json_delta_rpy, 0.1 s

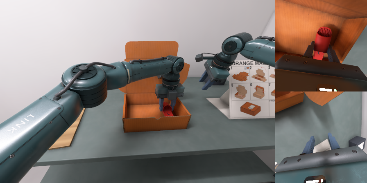R 594 -322 139, 41 2 -91, 91 -9 41, 45. L 508 -129 50, 1 -3 -100, 9 -100 3, 42. Base. Head 1 30. Camera 120 2 361, 87 2 -50, 2 -100 0

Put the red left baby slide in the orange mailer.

{"left": {"position": {"x": 0.5, "y": 0.1, "z": -6.7}, "rotation": {"roll": 0.0, "pitch": 0.0, "yaw": -0.2}, "grip": 0.33}}
